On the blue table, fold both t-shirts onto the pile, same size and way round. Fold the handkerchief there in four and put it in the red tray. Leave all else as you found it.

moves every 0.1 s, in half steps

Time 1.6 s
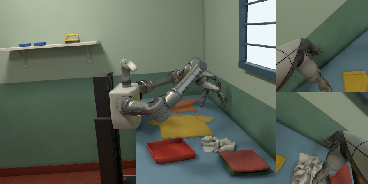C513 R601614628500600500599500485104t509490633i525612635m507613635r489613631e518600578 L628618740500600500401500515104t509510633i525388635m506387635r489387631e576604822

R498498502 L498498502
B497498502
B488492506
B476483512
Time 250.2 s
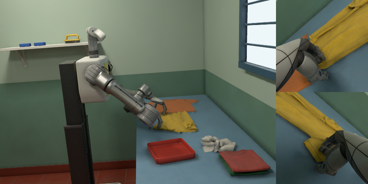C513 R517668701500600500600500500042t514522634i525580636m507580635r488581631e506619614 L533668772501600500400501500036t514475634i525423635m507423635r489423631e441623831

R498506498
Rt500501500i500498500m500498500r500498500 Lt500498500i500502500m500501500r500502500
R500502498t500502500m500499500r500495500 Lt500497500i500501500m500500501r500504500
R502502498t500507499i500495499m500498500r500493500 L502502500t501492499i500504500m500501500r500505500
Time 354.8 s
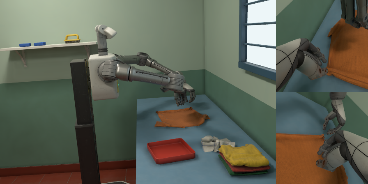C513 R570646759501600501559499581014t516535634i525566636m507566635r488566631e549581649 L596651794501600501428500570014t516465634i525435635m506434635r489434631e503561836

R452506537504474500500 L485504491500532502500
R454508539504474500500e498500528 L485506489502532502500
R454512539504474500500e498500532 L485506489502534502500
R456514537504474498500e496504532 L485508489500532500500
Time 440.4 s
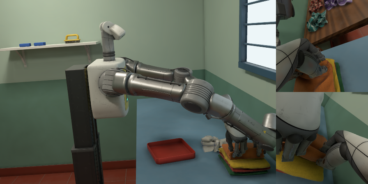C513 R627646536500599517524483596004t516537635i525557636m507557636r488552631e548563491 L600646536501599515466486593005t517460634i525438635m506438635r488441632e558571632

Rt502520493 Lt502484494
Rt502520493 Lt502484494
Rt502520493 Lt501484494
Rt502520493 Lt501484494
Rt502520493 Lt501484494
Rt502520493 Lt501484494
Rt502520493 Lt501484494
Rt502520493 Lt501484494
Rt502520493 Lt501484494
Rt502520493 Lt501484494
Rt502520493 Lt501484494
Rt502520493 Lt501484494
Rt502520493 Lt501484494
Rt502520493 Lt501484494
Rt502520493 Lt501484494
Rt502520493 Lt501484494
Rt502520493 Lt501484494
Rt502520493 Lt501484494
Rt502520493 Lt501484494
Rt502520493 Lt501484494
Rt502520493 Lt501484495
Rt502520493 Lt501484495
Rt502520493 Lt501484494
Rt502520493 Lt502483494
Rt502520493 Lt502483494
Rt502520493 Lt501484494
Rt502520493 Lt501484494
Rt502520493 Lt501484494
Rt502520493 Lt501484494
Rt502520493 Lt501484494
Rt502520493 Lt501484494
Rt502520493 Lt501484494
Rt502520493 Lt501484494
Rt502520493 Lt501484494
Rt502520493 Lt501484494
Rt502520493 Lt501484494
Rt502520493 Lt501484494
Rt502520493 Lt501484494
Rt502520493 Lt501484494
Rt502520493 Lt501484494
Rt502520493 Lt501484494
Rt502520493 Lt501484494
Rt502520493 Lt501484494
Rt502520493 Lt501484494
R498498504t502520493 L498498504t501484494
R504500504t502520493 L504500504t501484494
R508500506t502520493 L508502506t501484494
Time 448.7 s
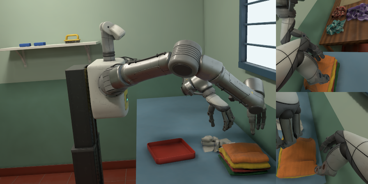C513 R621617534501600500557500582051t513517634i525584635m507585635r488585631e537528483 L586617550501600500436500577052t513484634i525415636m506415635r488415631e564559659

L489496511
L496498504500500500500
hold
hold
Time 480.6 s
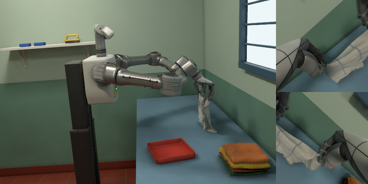C513 R599612661500600500599500514000t518546632i525562635m507561635r489557631e535570576 L599612709501600500401500510000t518452632i525439635m506442634r489445631e528559790

R464536500t500510496e491520489 L464536500t500490496e493518510
R464536500t500510496 L464536500t500490496
R462534500t500510496 L462534500t500490496
R460534500t500510496 L460534500t500490496
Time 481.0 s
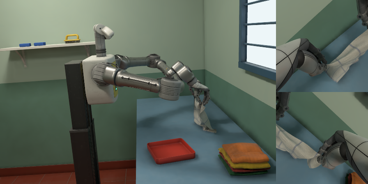C513 R592620661500600500599500514000t518546632i525562635m507561635r489557631e533574574 L592620709501600500401501510000t518452632i525439635m506442634r489445631e526563792

R460532500t500510496 L460532500t500490496
R460532500t500510496 L460532500t500490496
R460532500t500510496 L460530500t500490496
R458532499t500510496 L460530500t500490496
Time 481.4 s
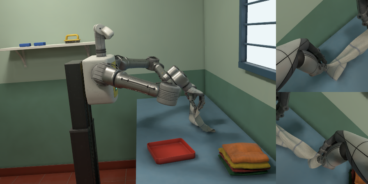C513 R584627661500600500599500514000t518546632i525562635m507561635r489557631e530580572 L584627709501600500401501510000t518452632i525439635m506442634r489445631e523568795

R458530499t500510496 L458530499t500490496
R458528501t500510496 L458530499t500490496
R458530501t500510496e490518495 L458530499500502502500t500490496e492518508
R458530501t500510496 L458528501t500490496e492514506
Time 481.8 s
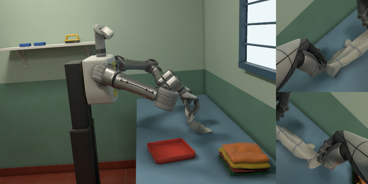C513 R575634661500600500599500514000t518546632i525562635m507561635r489557631e527585570 L575634709500600500401500511000t518452632i525439635m506442634r489445631e521573796

R458528499t500510496 L458528501t500490496
R456528499t500510496 L456528499t500490496
R456526499t500510496 L456526499t500490496
R456526499t500510496 L456526499t500490496
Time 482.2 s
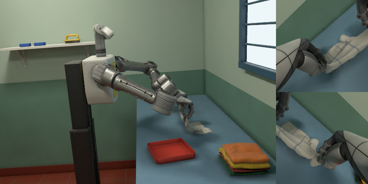C513 R566640661500600500599500514000t518546632i525562635m507561635r489557631e525591569 L566640709500600500401500511000t518452632i525439635m506442634r489445631e518578798

R456524501t500510496 L456526501t500490496
R456524501t500510496 L456524499t500490496
R460522500t500510496 L460522500t500490496e492518502
R466518500t500510496 L464518500t500490496
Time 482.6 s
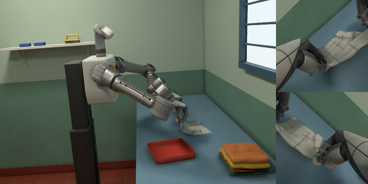C513 R557646661500600500599500514000t518546632i525562635m507561635r489557631e521596569 L558646709500600500401500511000t518452632i525439635m506442634r489445631e515583799

R472514498t500510496e494508500 L472514500t500490496
R480510499t500510496 L480508499t500490496
Rt500510496 L490504499t500490496
R496500500t500510496 Lt500490496
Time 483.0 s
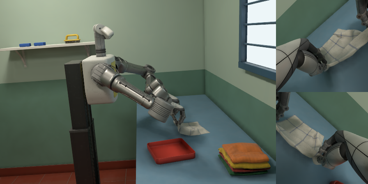C513 R554648661500600500599500514000t518546632i525562635m507561635r489557631e520598568 L553648709500600500401500511000t518452632i525439635m506442634r489445631e514585799

Rt500510496 Lt500490496
Rt500510496 Lt500490496
Rt500510496 Lt500490496
Rt500510496 L496498498t500490496
R494502500t500510496 L492502498500498498500t500490496
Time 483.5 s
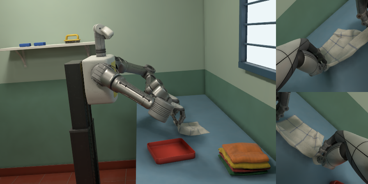C513 R553648661500600500599500514000t518546632i525562635m507561635r489557631e520598568 L553648709500600500401500511000t518452632i525439635m506442634r489445631e514585799

R492508498t500510496 L488506497t500490496
R486514497500498500500t500510496 L482512497500496500500t500490496
R482518495t500510496 L478516497500496500500t500490496
R480522495500496500500t500510496 L472522494500494500500t500490496
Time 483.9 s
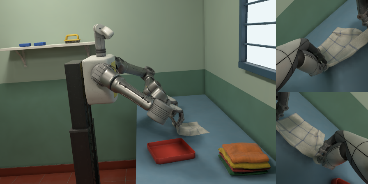C513 R551651660500600500599500515000t518546632i525562635m507561635r489557631e519600568 L550651708500600500400500508000t518452632i525439635m506442634r489445631e513589799

R478524495t500510496 L468526494500494500500t500490496
R478526495500498500500t500510496 L468526494500494500500t500490496
R476528495500498500500t500510496 L470526496502494500500t500490496e495528490
R478528497500498500500t500510496 L470528496502494500500t500490496e497526488
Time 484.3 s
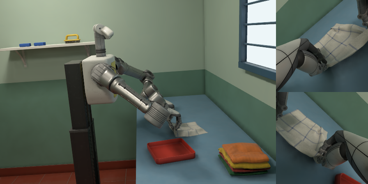C513 R546657659500600500599500517000t518546632i525562635m507561635r489557631e515604566 L544657707500600500400500503000t518452632i525439635m506442634r489445631e512596797

R478528497t500510496 L470530494500496500500t500490496e493528490
R476528497t500510496 L470528494t500490496e488528493
R478526497t500510496 L470528496500498500500t500490496e488526493
R478526497t500510496 L474526496500496500500t500490496
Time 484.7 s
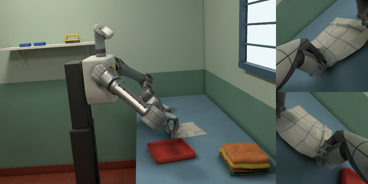C513 R542663659500600500599500517000t518546632i525562635m507561635r489557631e512608566 L538663706500600500400500501000t518452632i525439635m506442634r489445631e509602795

R482522497t500510496 L480522497t500490496
R486516497t500510496 L484516497500498500500t500490496
R490510499t500510496 L488510499t500490496
Rt500510496 Lt500490496
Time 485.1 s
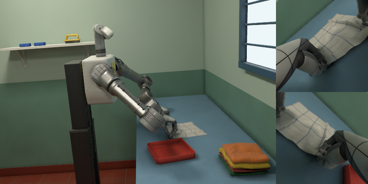C513 R540667658500600500599500517000t518546632i525562635m507561635r489557631e510610565 L535667706500600500400500500000t518452632i525439635m506442634r489445631e507606794

Rt500510496 Lt500490496
R498500500t500510496 Lt500490496
Rt500510496 Lt500490496
Rt500510496 Lt500490496
Rt500510496 Lt500490496
Rt500510496 Lt500490496
Rt500510496 L498500498t500490496
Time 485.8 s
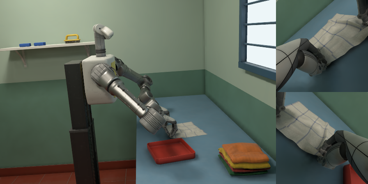C513 R540667658500600500599500517000t518546632i525562635m507561635r489557631e509611565 L535667706500600500400500500000t518452632i525439635m506442634r489445631e507606794

R498500500t500510496 L498502498t500490496
Rt500510496e504494498 L498502500t500490496
R496500500t500507498i499494498m500497499r500502500 L496500500t500493497i499506497m500501499r500498500
R494498498t498496500i500502499m500504499r500509501 L492498500t498505500i500498499m500494500r500490500
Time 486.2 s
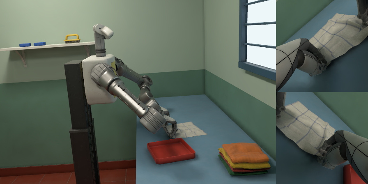C513 R540667658500600500599500517000t518546632i525561635m507561635r489557631e510610565 L535667706500600500400500500000t518452632i525439635m506442634r489444631e507606794

R490498497t497485502i500510501m500511500r500513500 L488498499t497517502i500490500m500487501r500488500
R490496497t497482502i500512501m500512500r500509499 L488498497t496520502i500488501m500486501r500485500
R490496499r500510500 L490496497t497517502r500489500
R490496497r500506500 L490496497
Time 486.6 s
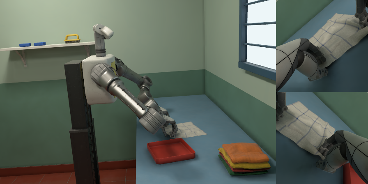C513 R538667658500600500599500517026t515530634i525572636m507573635r489569631e509610565 L533667706500600500400500500026t515470634i525428635m506428635r489429631e507607794

R488498497 L488496499t500503500
R488496497 L488498499
R490496499 L488498497
R490496499 L488496497
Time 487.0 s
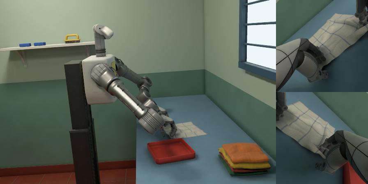C513 R536666658500600500599500517030t515528634i525573636m507574635r489574631e508611564 L531666705500600500400500500030t515473634i525427636m506427635r489426631e506608793

R490496499 L488496497
R490496497 L488498499
R492492498 L490492499e506496498
R494484500 L494482500500498500500e510492499
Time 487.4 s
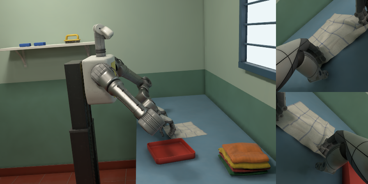C513 R534666657500600500599500517030t515528634i525573636m507574635r489574631e508611564 L529666705500600500400500500030t515473634i525427636m506427635r489426631e506608793

R494472502 L496472502e508490498
R494460502 L498462502500496500500e510488499
R498458502500498500500 L500458504500496500500
R502462504e520478501 L502462506500496500500
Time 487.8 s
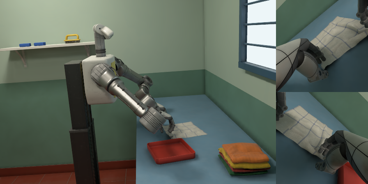C513 R534659658500600500598500518030t515528634i525573636m507574635r489574631e510609564 L529659705500600500400500497030t515473634i525427636m506427635r489426631e508606793

R512466505e522476503 L512466507502494500500
R522470507e522478505 L524470507502494500500
R536474508500498500500e522474505 L538474508500496500500
R546476507e524470503 L548476509500496500500
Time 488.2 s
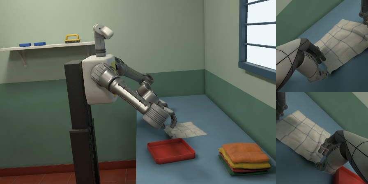C513 R538652659500600500598500519030t515528634i525573636m507574635r489574631e514604565 L534653707500600500400500493030t515473634i525427636m506427635r489426631e510602794

R556476507e526468504 L556476509500494500500
R560480508500498500500 L562478510
R564482506 L566482510500496498500
R566484506500498498500 L566484508500494498500e516470501
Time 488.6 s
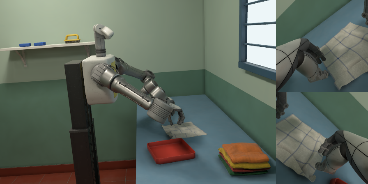C513 R551648661499600500598501520030t515528634i525573636m507574635r489574631e519598567 L547648709500600500400500490030t515473634i525427636m506427635r489426631e513595795

R564488506 L564486510500494498500e516470501
R562490506502498498500 L559490512500496498500
R556494503 L551494511500496498500
R554496501e513484509 L547498511500496498500
